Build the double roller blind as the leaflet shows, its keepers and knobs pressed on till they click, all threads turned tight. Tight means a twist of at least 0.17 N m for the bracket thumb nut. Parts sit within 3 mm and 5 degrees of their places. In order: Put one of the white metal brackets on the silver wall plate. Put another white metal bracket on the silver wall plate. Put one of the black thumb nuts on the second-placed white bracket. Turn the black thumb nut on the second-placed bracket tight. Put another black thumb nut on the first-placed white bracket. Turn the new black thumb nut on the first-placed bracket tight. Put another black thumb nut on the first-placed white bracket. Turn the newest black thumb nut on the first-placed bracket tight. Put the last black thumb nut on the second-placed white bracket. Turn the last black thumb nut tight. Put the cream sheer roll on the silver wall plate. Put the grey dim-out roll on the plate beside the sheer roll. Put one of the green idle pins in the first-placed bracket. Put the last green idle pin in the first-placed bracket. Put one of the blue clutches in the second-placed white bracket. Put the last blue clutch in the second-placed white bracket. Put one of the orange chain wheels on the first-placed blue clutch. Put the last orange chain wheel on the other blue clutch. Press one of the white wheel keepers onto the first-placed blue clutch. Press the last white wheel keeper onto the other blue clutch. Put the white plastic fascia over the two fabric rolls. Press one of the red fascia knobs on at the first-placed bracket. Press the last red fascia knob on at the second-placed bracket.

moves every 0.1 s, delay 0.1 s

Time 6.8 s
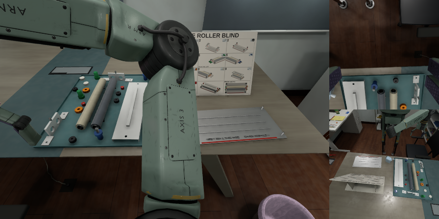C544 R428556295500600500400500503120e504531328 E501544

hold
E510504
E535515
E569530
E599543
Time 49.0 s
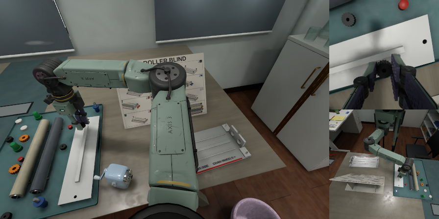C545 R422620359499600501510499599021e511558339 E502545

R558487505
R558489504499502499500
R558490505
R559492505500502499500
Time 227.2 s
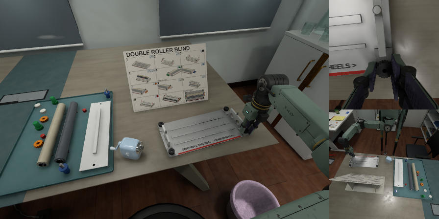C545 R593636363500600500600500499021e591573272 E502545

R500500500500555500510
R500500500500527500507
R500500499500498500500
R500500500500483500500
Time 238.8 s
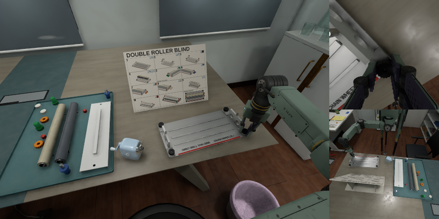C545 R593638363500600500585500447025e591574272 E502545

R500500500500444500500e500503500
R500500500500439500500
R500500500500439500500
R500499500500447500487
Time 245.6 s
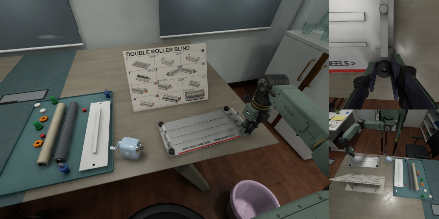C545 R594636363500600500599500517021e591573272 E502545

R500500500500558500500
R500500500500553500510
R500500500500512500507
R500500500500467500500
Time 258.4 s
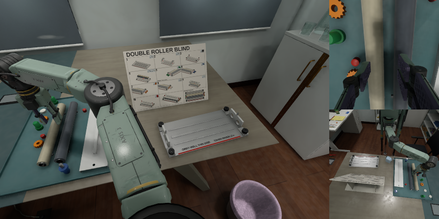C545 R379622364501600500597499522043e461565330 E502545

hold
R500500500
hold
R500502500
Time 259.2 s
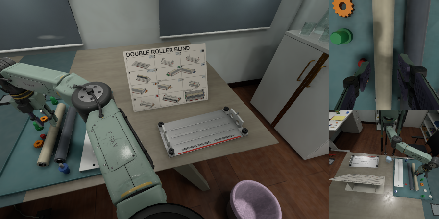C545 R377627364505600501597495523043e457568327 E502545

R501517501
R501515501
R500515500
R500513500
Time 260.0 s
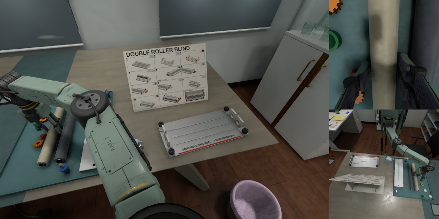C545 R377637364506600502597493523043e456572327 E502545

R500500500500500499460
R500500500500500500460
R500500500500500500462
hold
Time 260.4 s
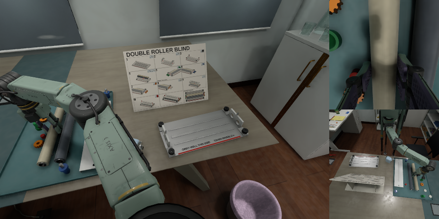C545 R377636364507600502597493523037e456572327 E502545

hold
hold
hold
R500487500
R502474500
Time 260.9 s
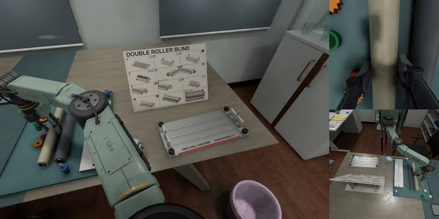C545 R377636364507600502597493523037e455572327 E502545

R508464500500502501500
R517463501500504501500
R530461503501507501500
R540460502501510500500
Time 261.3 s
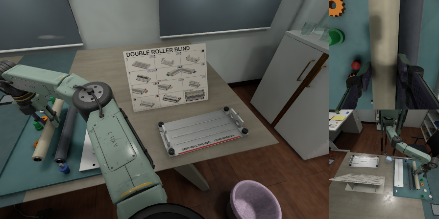C545 R382622364506600502598494519037e465563331 E502545

R546458502500512500500
R547459503500512501500
R548463503500512501500
R551466503500513501500
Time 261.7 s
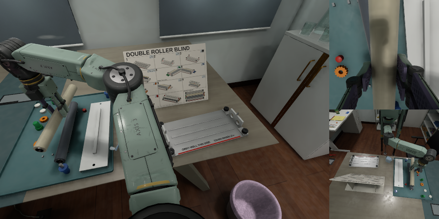C545 R401605365505600503600495502037e486553336 E502545

R554470503500514500500e551485502
R556474503500514500500e552489500
R556479503501514501500
R557482503501515501500
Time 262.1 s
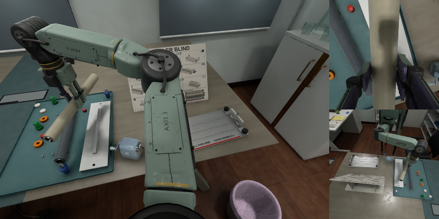C545 R423594366504600504598497482037e509548336 E502545

R559484503500515501500
R560486504500515501500
R559490504500515501500
R561493504500516501500
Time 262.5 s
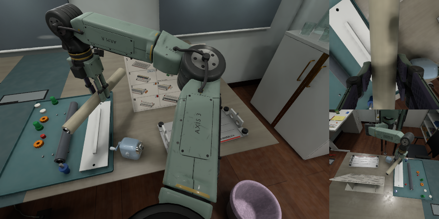C545 R448588368503600505592499461037e531545331 E502545

R562497503500516501500
R560500503500516501500e546505478
R560502504500516501500
R560505504500515501500
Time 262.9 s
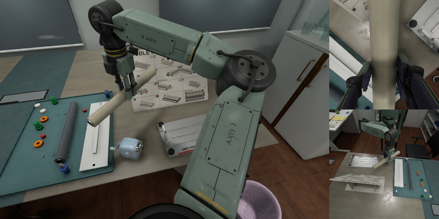C545 R473587369501600505580502440037e551546321 E502545

R560508503501515501500
R560512503501515502500
R557515503500515502500
R558518503500515501500e531516472
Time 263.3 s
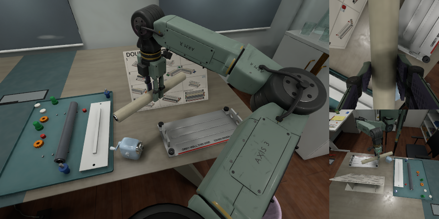C545 R499591371500600506565505424037e568550308 E502545

R554522503500514501500
R552527503500513501500
R551532503500513501500
R548534503501512501500
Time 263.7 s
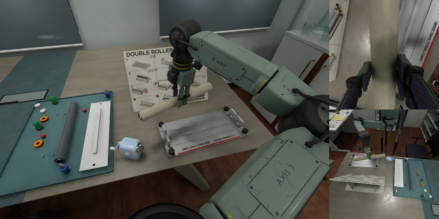C545 R522602372499600506548506413037e579558297 E502545

R545536503501512501500
R541534502500511501500
R533527502500509501500
R522517501501505500500
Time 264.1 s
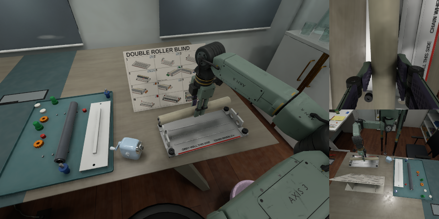C545 R541617373498600506532507406037e584566289 E502545

R511508500500503500500
R503502500500501500500
hold
hold
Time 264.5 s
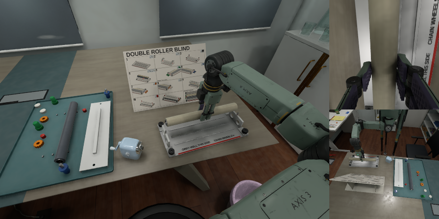C545 R545620373498600507529507405037e585567288 E502545

R500510500
R500521499
R500527499
R500526499
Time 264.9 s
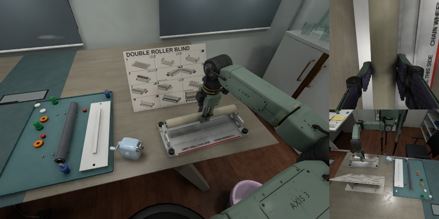C545 R545626373498600507529507405037e585571287 E502545

R500522500e501515499
R500516500
R500507500500499500500
R500502499
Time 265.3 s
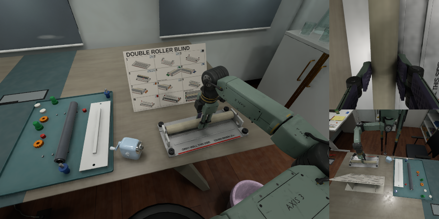C545 R545635373498600506529507405037e585575287 E502545

hold
R500499500
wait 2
R500500500
R500502500
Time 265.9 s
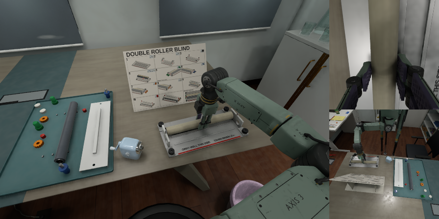C545 R545635373498600507530507405037e585575287 E502545

R500503500
R500503500
R500502500
R500499500500500500500
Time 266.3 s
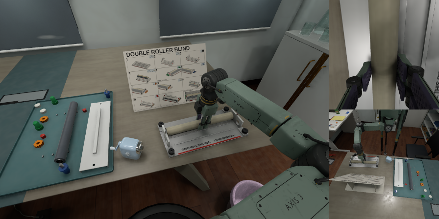C545 R545636373498600507530507405037e586576287 E502545

hold
hold
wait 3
R500500500500500500510
R500500500500500500505
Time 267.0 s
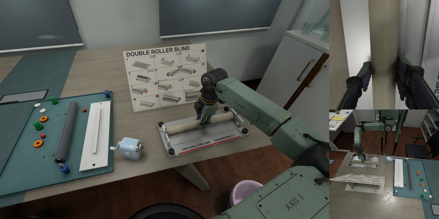C545 R545636373498600507530507405037e585576287 E502545

hold
hold
hold
hold
R500492499
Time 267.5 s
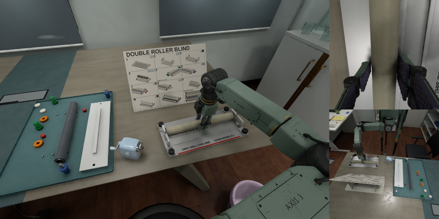C545 R545636373498600507530507405042e585576287 E502545

R500483498500500500508
R496475498500499500500
R488471498500497500500
R472473498500492500500
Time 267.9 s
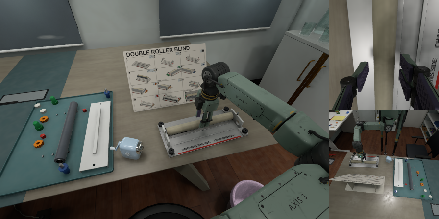C545 R543626372498600507531507405050e585571288 E502545

R456476498499487499500
R447479499499485499500
R444480499499485499500
R443482498499484499500
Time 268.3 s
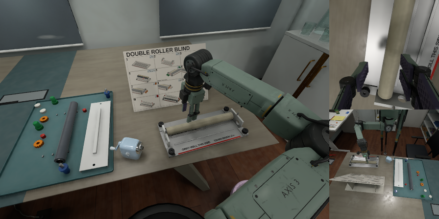C545 R522617372498600506550506414050e579564298 E502545

R442485498500483499500e476492532
R442488498500484499500e474495532
R443490498499484500500
R442492498499484500500
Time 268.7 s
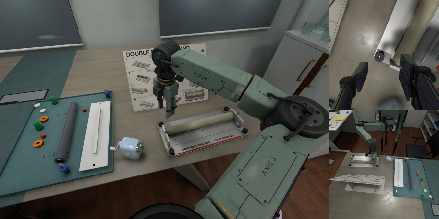C545 R498611371499600504569504428050e568561311 E502545

R440493498500483499500
R441494498500483499500
R440495498499483500500
R441497498499484500500
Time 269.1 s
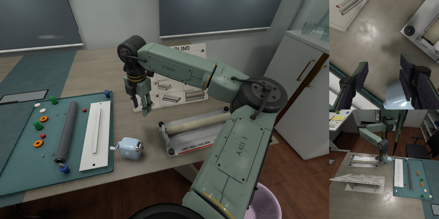C545 R472608370499600503585502447050e551558325 E502545

R442499498500484500500
R442500498500483500500e452503523
R441502498500483500500
R441504498500483500500
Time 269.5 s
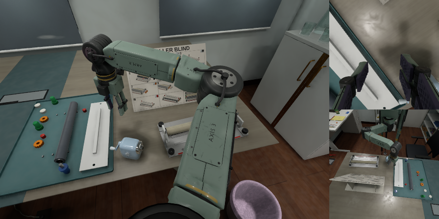C545 R447609369499600502595501470050e531558335 E502545

R441504498500484500500
R441506498500484500500
R442509498500484500500
R443512498500484500500
